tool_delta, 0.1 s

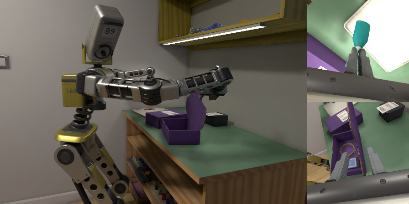R 253 150 1026, -10 53 84, 99 2 11, 40. L -9 258 1619, 5 100 0, 41 -2 91, 5. Base. Camera 400, 0 17 99, 100 -2 0

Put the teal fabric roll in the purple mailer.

R500500500 L460451499500498491501 B500500500
